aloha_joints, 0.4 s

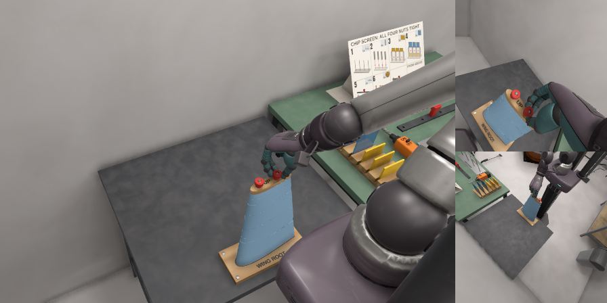R joints 82 41 77 146 66 -18 -111, 355 10 368, -2 0 -100, 92 38 -2, 9, tips 9 34 124, 24 59 124, 6 56 123, -10 43 56, -22 42 51. Torso joints 884. Base. Camera -103 432 1041, 60 -37 -71, -48 -88 4
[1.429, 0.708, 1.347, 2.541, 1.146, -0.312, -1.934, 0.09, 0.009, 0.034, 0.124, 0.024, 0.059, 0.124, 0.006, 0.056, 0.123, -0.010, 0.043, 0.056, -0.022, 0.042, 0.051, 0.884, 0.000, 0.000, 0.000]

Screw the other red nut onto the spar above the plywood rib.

[1.004, 0.815, 1.428, 2.568, 1.283, -1.183, -0.923, 0.01, 0.021, 0.055, 0.116, 0.022, 0.050, 0.121, 0.006, 0.053, 0.123, -0.010, 0.043, 0.056, -0.021, 0.041, 0.051, 0.884, 0.000, 0.000, 0.000]
